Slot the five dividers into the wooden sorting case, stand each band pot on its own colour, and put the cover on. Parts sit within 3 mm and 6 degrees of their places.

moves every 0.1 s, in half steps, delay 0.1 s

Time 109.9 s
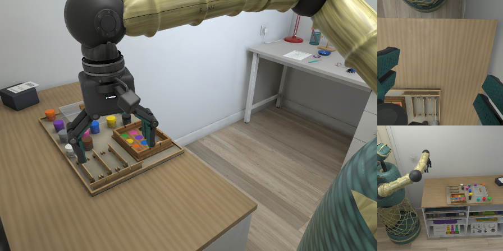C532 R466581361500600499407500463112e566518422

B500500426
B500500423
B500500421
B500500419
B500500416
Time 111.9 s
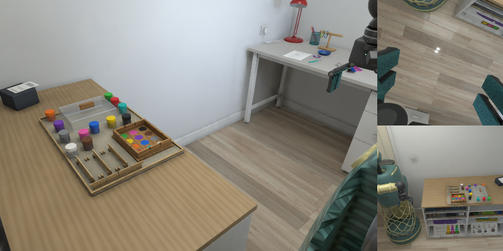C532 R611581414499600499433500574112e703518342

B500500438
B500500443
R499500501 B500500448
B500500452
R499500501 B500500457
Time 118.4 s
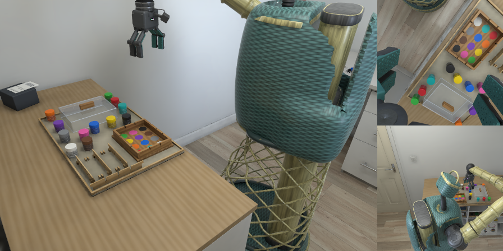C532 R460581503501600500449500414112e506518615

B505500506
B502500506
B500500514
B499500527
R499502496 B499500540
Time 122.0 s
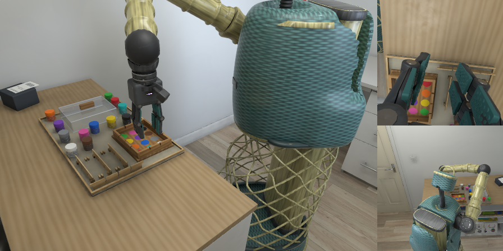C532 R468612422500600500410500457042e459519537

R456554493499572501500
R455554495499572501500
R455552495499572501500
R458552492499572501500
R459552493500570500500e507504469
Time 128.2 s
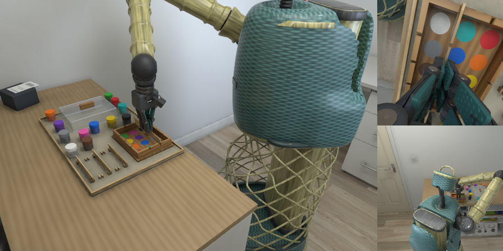C532 R460641472497600505423500437002e454525575

R503508497
R501510499497500500500
R500510500496500498500
R500512500496500496500
R499512501496500496500
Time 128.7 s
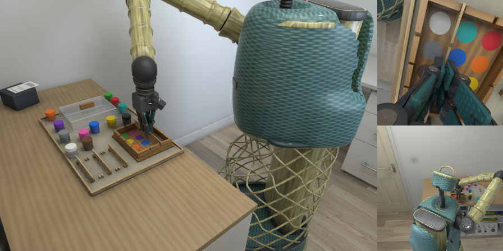C532 R460643472497600503422500437002e453526575

R499514501497500497500
R501512501
R500510500
R500504500
hold
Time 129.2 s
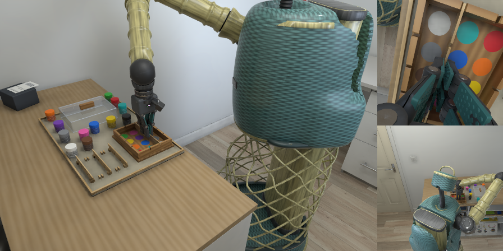C532 R460646472500600500422500437002e452529577

hold
R500500500500500500510
R500500500500500500507
hold
hold
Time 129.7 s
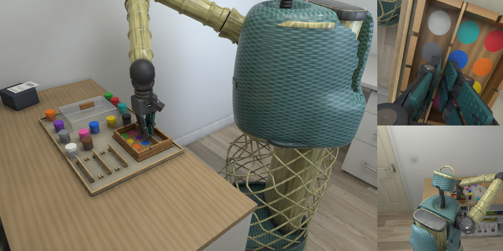C532 R460646472500600500422500437014e452530577

R501496499
R501482499
R493462504500504500500
R471442518500516500500
R447436534500528500529
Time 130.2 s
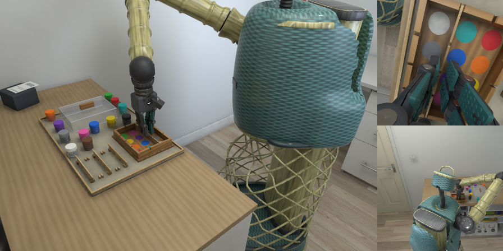C532 R459642473500600500422500438013e453528579

R427446544500538500500
R415460552500544500500
R408472556500548500500
R406480557500550500500
R406486557500550500500
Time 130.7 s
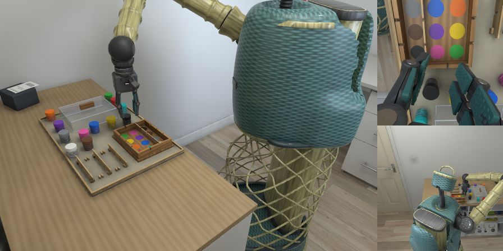C532 R439629485500600500405500469042e458523593

R405490558500550500500
R405494558501548501500
R405498558501550501500
R406500557501550501500
R406502557501550501500
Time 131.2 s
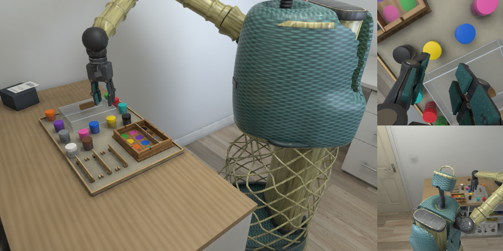C532 R414627500500600500401501515042e460524602

R406506557500550500500e498506504
R405510556500548500500e494510500
R405514553501548501500e489518494
R408520553501548501500
R412530552500546503500
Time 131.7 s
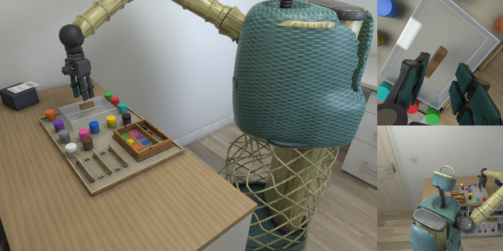C532 R388629516501600500418501558042e458528603

R425536545500538503500
R449534530501526501500
R472526514501514501500
R491512502
R500504500500502503500
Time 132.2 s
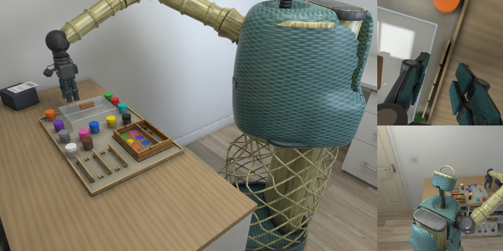C532 R371637526501600500439501580042e454535601

R501500499
hold
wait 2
R501498499
hold
hold
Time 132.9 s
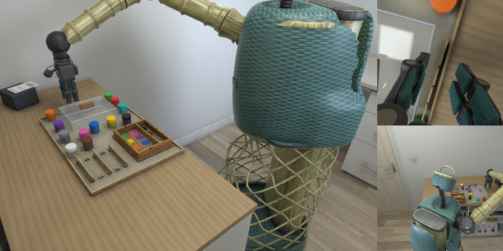C532 R371638526500600500440500580042e454535601

R500500497500500500469
hold
hold
hold
hold
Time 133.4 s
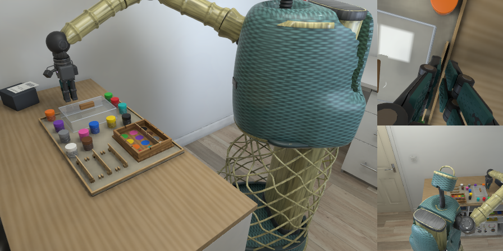C532 R371638526500600500440500580011e454535601

R496494496
R489486491
R476488479
R459496467
R457512466
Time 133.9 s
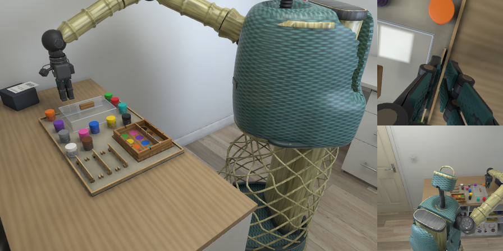C532 R367636523500600500440500580011e453536598

R467526475
R484534488
R493532493
R499524496
R500514497
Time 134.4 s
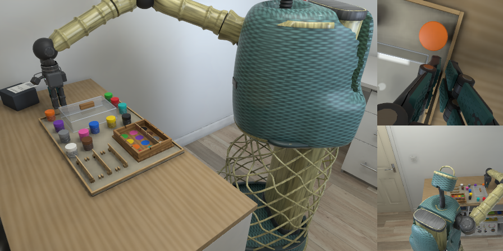C532 R361643518500600500440500580011e449543590

R501506499
hold
hold
hold
R500510500
R500520500
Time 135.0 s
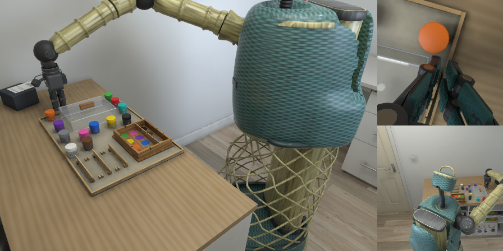C532 R361644518500600500440500580011e448544589

R500520500
R500510503
R500502500
R501500499
R501500499500500500489
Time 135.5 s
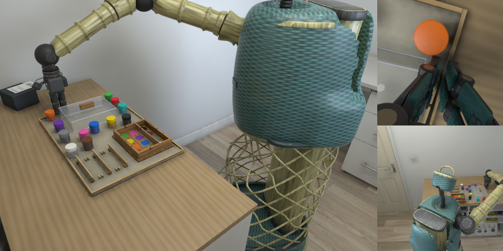C532 R361648518500600500440500580011e448546589

hold
hold
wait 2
R500498503
R500496508
R498498510
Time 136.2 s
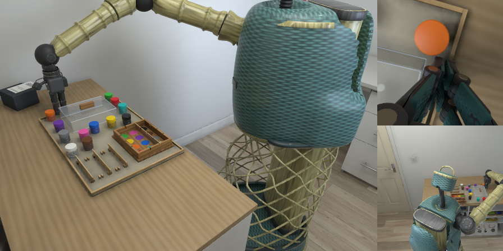C532 R361648518500600500440500580002e448546590

R500502508
hold
R500500500501500499510
R500498500500500500508
hold
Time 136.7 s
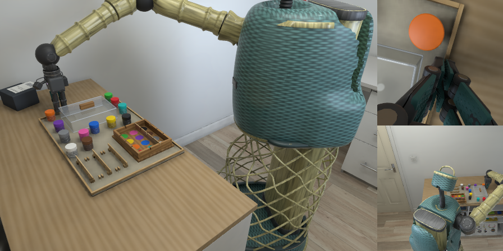C532 R361648520500600500440500580004e448546590

hold
R501500501
R512500508
R526498517
R539498529
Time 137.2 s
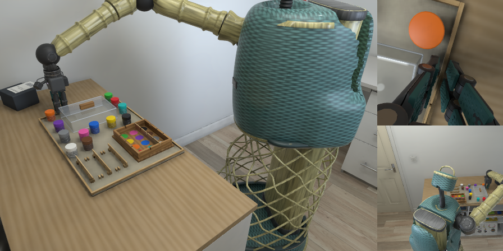C532 R362648521500600500440500580014e448545592

R545500532
R535500527
R523498517
R512500508
hold
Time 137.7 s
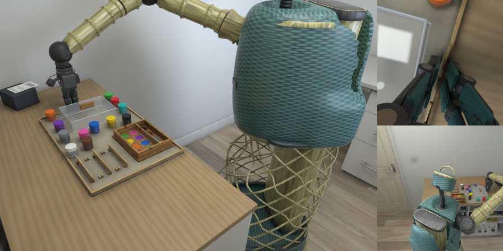C532 R371648528500600500440500580014e452541602

hold
R500498500
R500498500500500500486
hold
R500500497
hold
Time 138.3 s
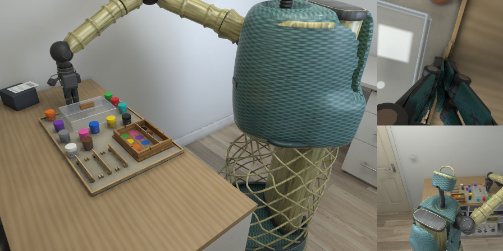C532 R371648528500600500440500580002e453540602

R501498499
R500484500
R501464499500498500500
R507438493500496500500e513464499
R521422484501490499500
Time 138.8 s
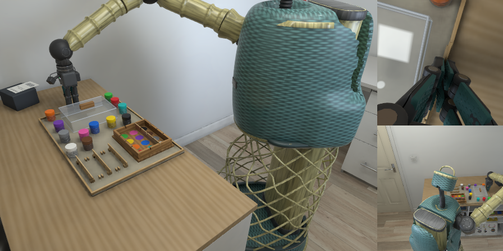C532 R371644528500600499440500580002e453539603

R545428463503476500500
R570450443501464499500
R583466434501456499500
R585472433500454500500
R586480431499454499500
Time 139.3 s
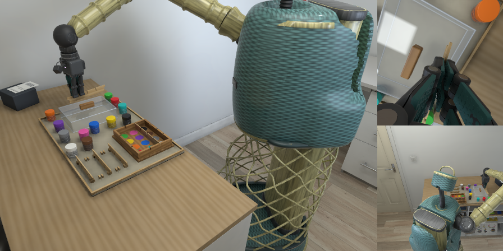C532 R385629517499600500422499562002e458528602

R586484428499454499500
R588490427500454497500
R588494424501454499500
R588498427500454500500
R588500427499454499500
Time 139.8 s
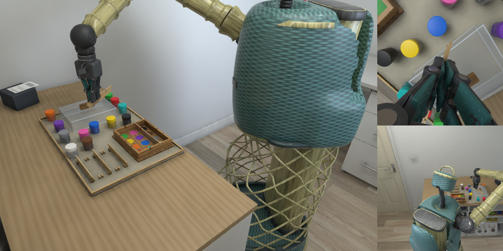C532 R408625498499600501403499524002e459523598

R589502429500454497500
R588506430500452497500
R586510428499452499500
R586516428499454499500
R586520428499456499500
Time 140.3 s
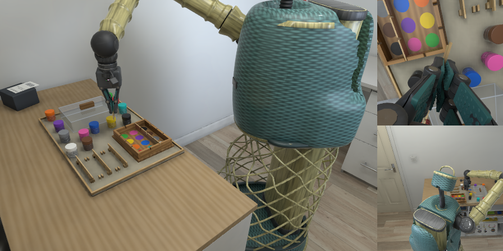C532 R431626479500600500402500480002e457522587

R585524430495456497500
R580530434493458495500
R574536442493460495500
R554532455495470497500
R534522472496482498500
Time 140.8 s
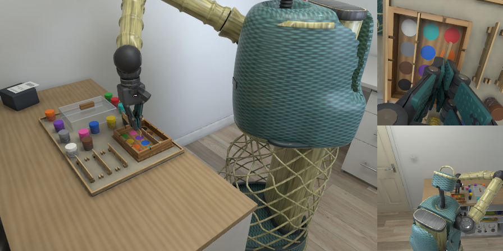C532 R453633461503600497418500443002e452527573

R516510488
R506502497499498499500
hold
hold
hold
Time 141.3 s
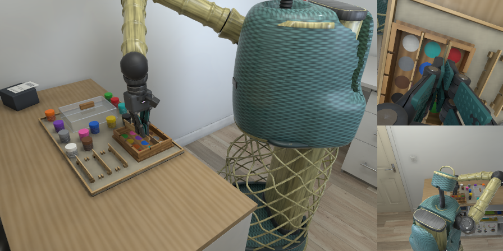C532 R458636457504600495423500437002e451529570

hold
hold
R499502501
hold
R499500501
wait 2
R501502499
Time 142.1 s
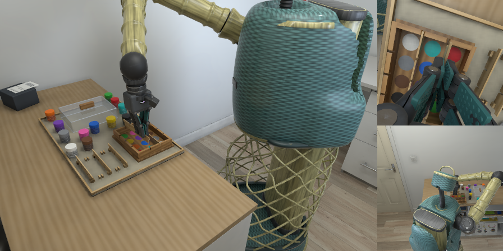C532 R458636457504600495423500437002e451529570

R503506497
R503510497
R501512499
R501512499
R501510499
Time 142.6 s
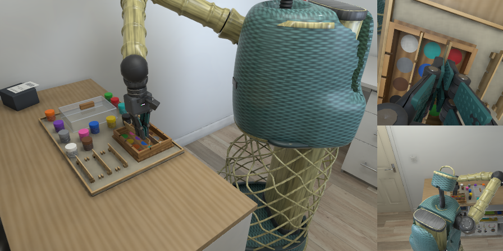C532 R458638457504600495423500437002e451530569

R500510500
R500510500
R499508501
R498508504501500501500
R500508503
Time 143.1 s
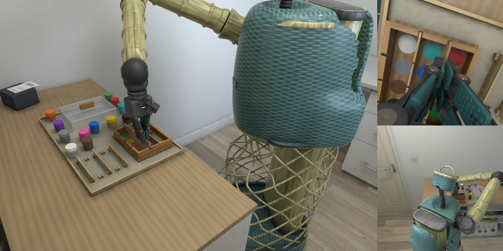C532 R458641457504600495422500437002e450532569

R500510500503500503500
R501512499
R500512497504500504500
R501510499504502504500
R501510499505502503500
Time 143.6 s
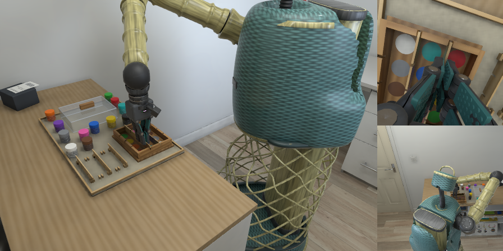C532 R458644457501600498422500437002e450531566

R501510499
R501510499501500501500
hold
hold
hold
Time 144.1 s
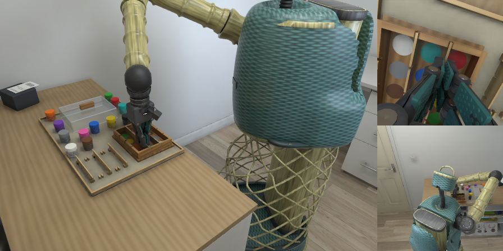C532 R458646457500600500422499437002e450531563

R500500500500500500500
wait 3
R501500499500500500510
R501500499500500500507
hold
hold
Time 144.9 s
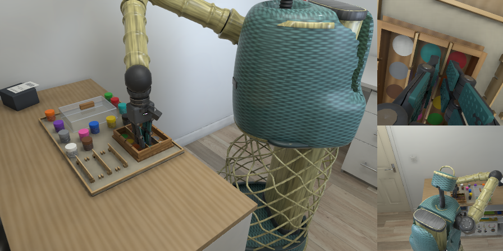C532 R458646457500600499422500437013e450531563

R500494500
R500484500
R496466496
R487446485
R472442469501500499529
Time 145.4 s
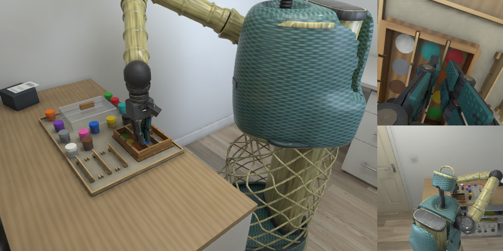C532 R458640456500600499422499437013e451529564

R451466448
R437498433
R440530436
R453546451
R472544471
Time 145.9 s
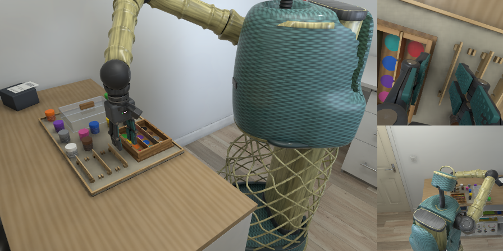C532 R444638442501600500422501437042e450533554

R485530486
R496516496
R499504499
hold
hold
R500510500500498500475
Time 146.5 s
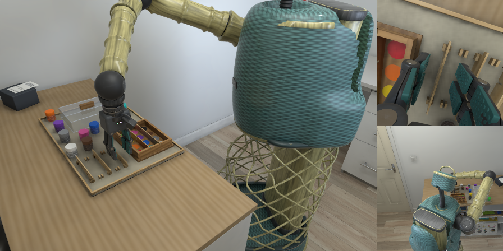C532 R441643439500600500422500437042e449538549

R499518499
R499520499
R500514500
R501510501
R500506500499500501483
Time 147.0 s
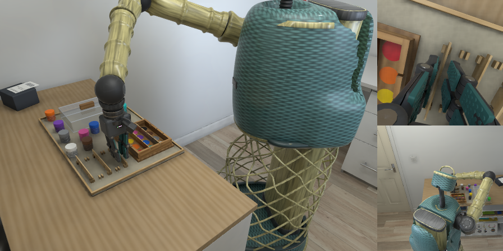C532 R441647439500600500423500437017e448540549

hold
hold
hold
hold
R500488500
R501472501500504500500
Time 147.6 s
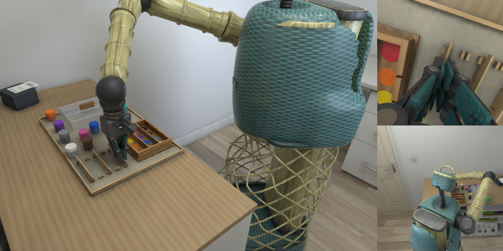C532 R441648439500600500423500437002e448540549

R509450508500520500500
R517440517501540499500
R524450524501556499500
R527472527500566500500
R528486529500570500500e524446508
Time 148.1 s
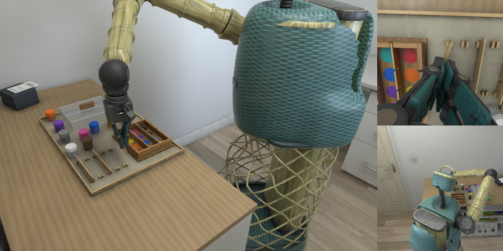C532 R445636443500600500406500465002e451530552

R528490529500572500500
R530492527500572500500
R528498529499572499500
R527500527497572500500
R527502527494570503500e535444501
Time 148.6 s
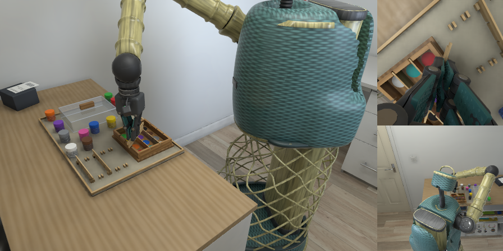C532 R452634451499600499405500531002e457517555

R527502527494568505500e540440497
R525504526493562504500e536448495
R519508518494546503500e526464493
R509510510496528501500
R504508504499514501500
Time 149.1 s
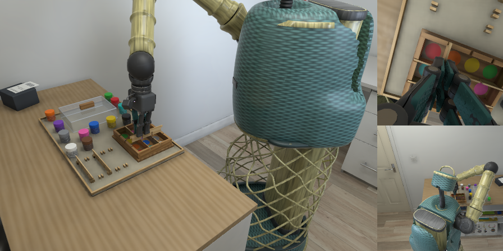C532 R458636457495600495434500575002e466504554

R501502501
hold
hold
hold
R500504500
R497508500
